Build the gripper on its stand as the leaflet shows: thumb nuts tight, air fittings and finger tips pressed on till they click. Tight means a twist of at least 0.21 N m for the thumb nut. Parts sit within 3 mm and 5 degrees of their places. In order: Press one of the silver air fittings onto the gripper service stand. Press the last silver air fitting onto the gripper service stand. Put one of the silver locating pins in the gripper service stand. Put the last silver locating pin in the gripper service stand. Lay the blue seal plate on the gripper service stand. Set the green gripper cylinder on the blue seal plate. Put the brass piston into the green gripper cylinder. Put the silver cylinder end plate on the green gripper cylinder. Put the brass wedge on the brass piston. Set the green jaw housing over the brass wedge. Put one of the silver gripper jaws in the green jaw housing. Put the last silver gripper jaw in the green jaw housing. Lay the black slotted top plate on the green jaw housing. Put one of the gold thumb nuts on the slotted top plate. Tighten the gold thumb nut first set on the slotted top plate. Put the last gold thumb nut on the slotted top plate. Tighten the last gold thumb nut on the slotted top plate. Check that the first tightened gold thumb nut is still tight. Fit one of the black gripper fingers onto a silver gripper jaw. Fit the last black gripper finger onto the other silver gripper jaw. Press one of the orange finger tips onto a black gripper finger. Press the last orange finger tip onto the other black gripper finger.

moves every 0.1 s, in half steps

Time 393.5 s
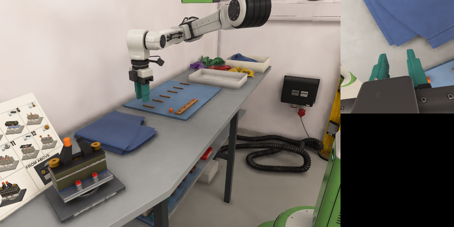C525 R473597491499600499434500575033e526538557

R549526599
R549526599
R549526599
R549526599e601486524
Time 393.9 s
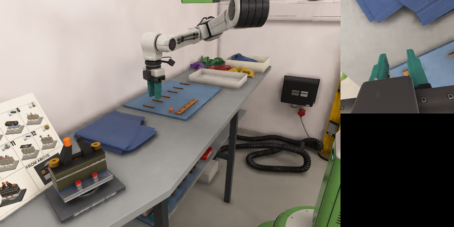C525 R484603512499600499434500575033e549539565

R549526599502500499500
R549526599
R548528596
R544532589
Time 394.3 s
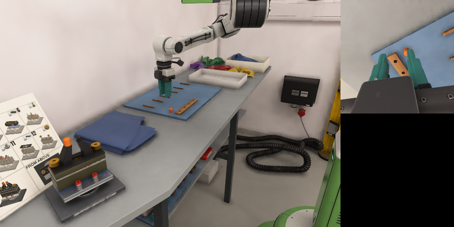C525 R494609533500600500434500575033e570536568

R537536575
R526532549
R512526524
R504516509
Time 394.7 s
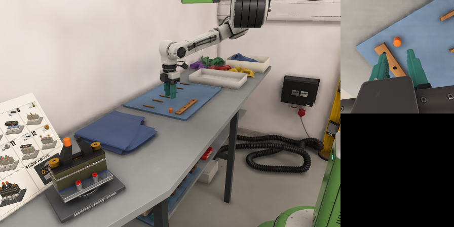C525 R499616542500600500434500575033e579537566

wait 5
R501498498
hold
hold
hold
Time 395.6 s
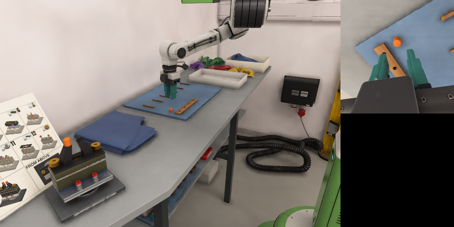C525 R499616542500600500434500575033e579538566

R501510498
R501522498
R498542499
R498558501e492528492
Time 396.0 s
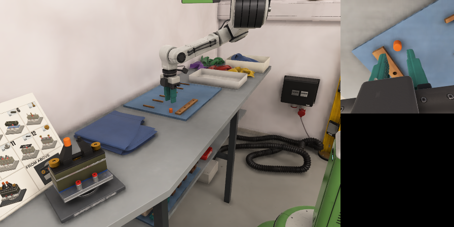C525 R499622542500600500434500575033e579541566

R500560500
R501552498
R500536500
R500522500
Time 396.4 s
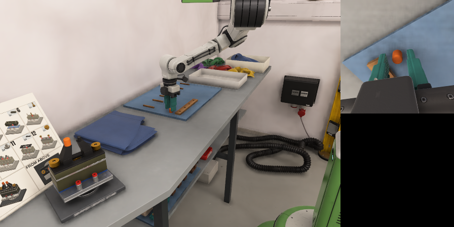C525 R499632542500600500434500575033e577546564

hold
R500502500
hold
R500500500500500500467
hold
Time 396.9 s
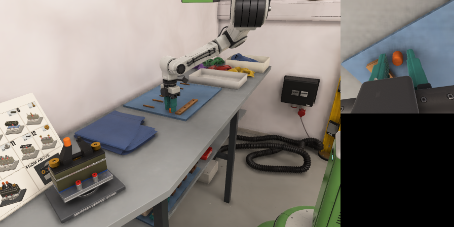C525 R499633542500600500434500575033e577547563

hold
hold
hold
hold
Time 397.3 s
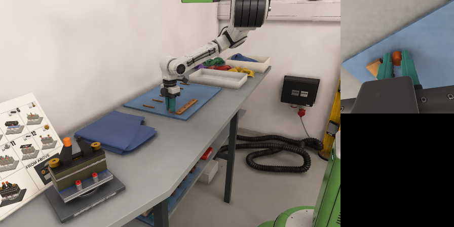C525 R499633542500600500434500575017e577547563

R500494500
R500484500
R500468500
R500450500
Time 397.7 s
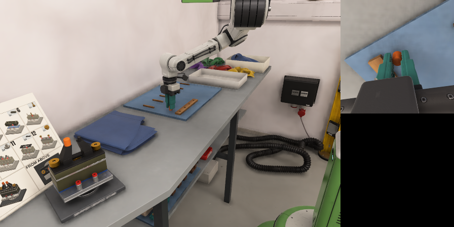C525 R499628542500600500434500575017e578545564

R502436501
R500428500
R500434500
R500454500
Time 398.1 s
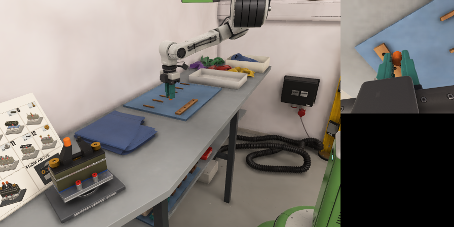C525 R499614542500600500434500575017e579538566

R500476500
R501490498
hold
hold
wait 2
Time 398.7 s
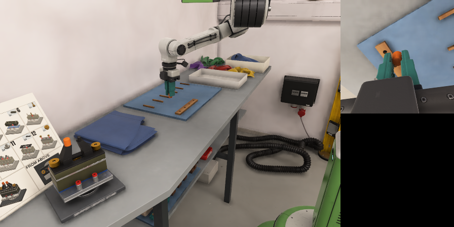C525 R499612542500600500434500575017e579536567

R497490495
R492478485e488488505
R482470460e467484507
R471466434
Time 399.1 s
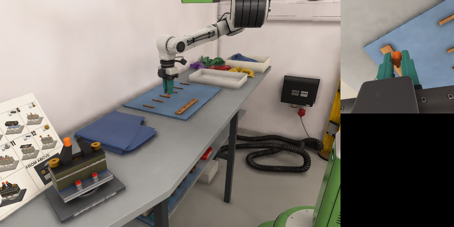C525 R496608536500600500434500575017e576534568

R461464417
R457466407
R456468405
R454468402
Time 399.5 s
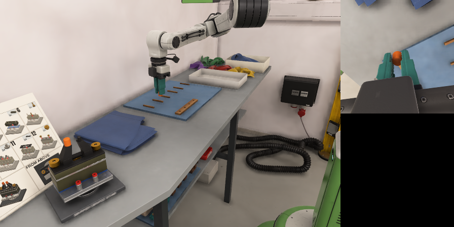C525 R487601517500600500434500575017e559535567

R454468402
R454470402e393498475
R456470403e395494469
R454468404e395494460
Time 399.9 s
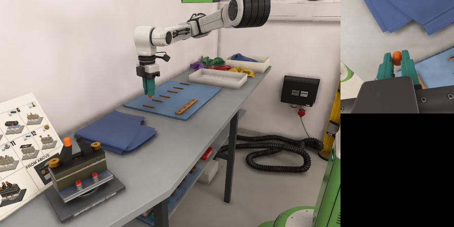C525 R477594496500600500434500575017e536535562

R454468404e395494452
R454468402e398492447
R456468403e403490440
R456470403e410490436
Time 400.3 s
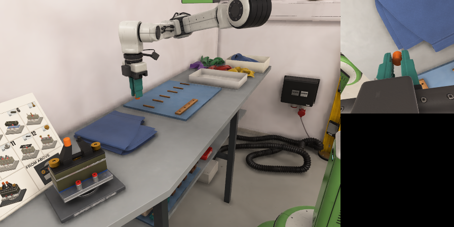C525 R467587475500600500434500575017e513533551

R454472402e412484428
R454472402
R454474402
R454478402
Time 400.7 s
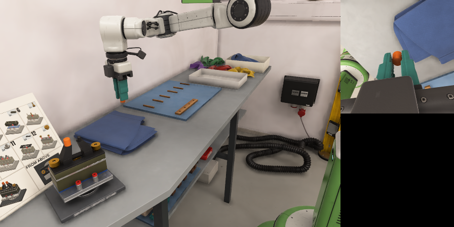C525 R457582454500600500434500575017e495530534

R453484400e438488410
R453488400e444482410
R453490400
R453494400498500501500
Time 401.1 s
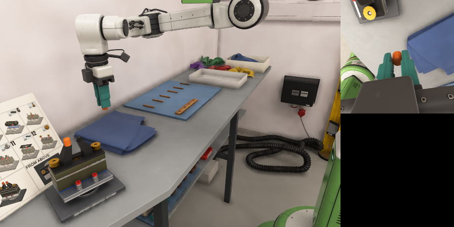C525 R447579433501600500434500575017e483527514

R453496400
R452502402e471494396
R457510409e478494400
R464520421e488498418
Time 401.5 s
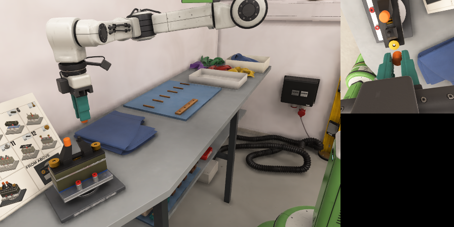C525 R438581412501600500434501575017e476526492

R477524450
R487524478
R495514495
R499506498
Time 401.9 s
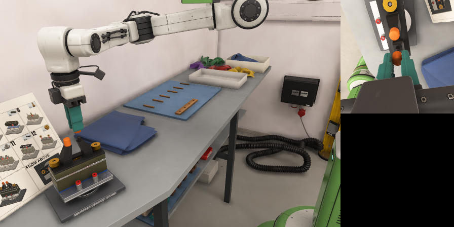C525 R435585407500600499434500575017e475527484

hold
hold
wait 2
R501500502
hold
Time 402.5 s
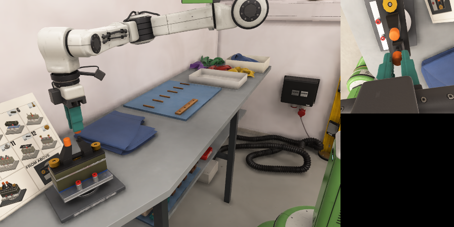C525 R435585407500600499434500575017e475527484

hold
hold
R500504500
R500510500
R500512500
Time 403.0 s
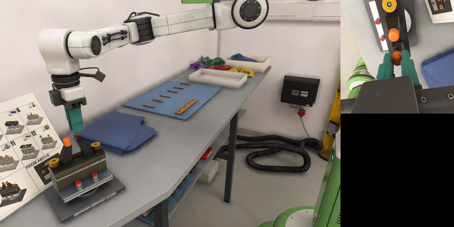C525 R435586407500600499434500575017e475528484

R502512501
R502510501
R500510500
R500510500
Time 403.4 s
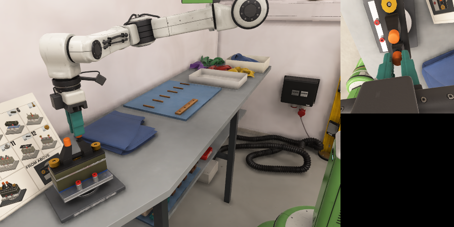C525 R435589407500600499434500575017e476530484

R500508500
R500504500
hold
hold
R500504500
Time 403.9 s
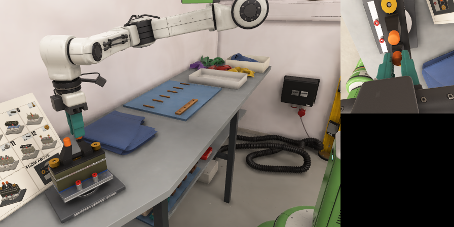C525 R435590407500600499434500575017e476530484

R500510500
R500514500
R500516500
R502518501
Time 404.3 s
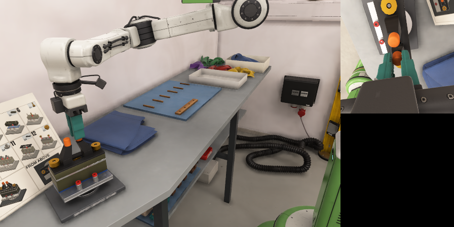C525 R435591407500600499434500575017e476531484

R502518501
R501516502
R502510501
R502506501
R502502501
hold
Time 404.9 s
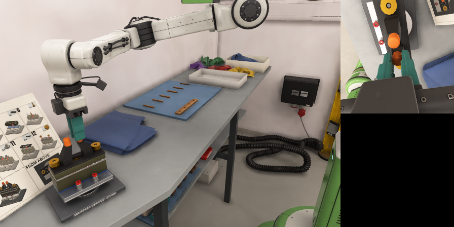C525 R435592407500600499434500575017e476532483

hold
R502500501
R502498501500500500515
R502498501500500500510
hold
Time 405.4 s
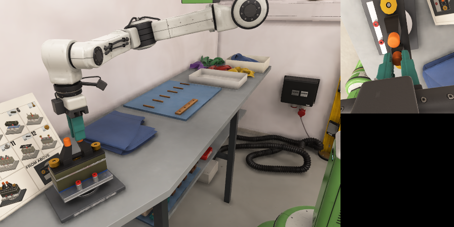C525 R435592407499600499434500575021e476532484

hold
hold
hold
R500498500
R500488500
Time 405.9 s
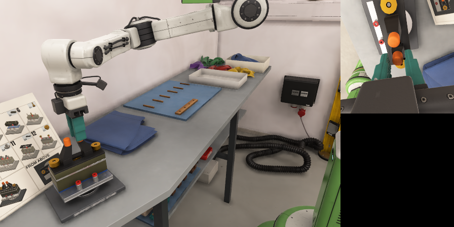C525 R435592407500600499434500575027e476532484

R502476501
R511458499e495474503
R524448494e496470507
R548454491e497474512
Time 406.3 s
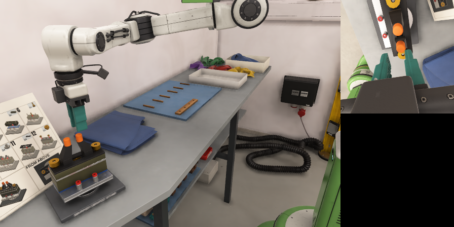C525 R439583407499600499434500575027e475527485

R570470486501500498540e499492510
R579480485500500500540e500498508
R582486481500500500540
R584490482501500498540
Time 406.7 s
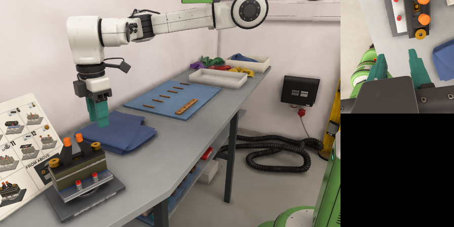C525 R456579403499600499434500575044e476526487

R584492482501500498540
R581494483500500500540
R575494485500500500537e499498489
R555496488
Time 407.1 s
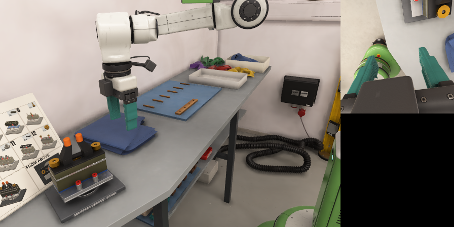C525 R472577399499600499434500575076e476527486

R535496493
R518498497
hold
hold
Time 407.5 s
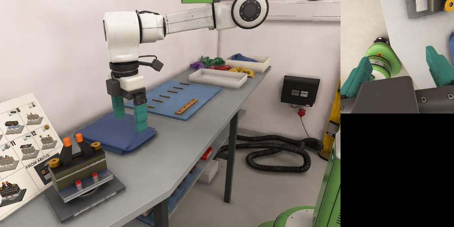C525 R475577399499600500434500575094e475527485

hold
hold
hold
hold
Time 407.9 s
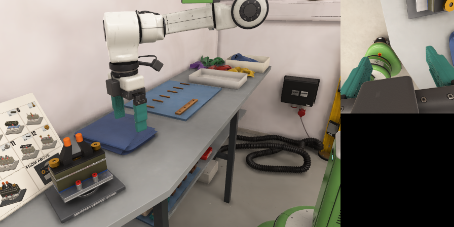C525 R475577399500600500434500575094e475527485

hold
hold
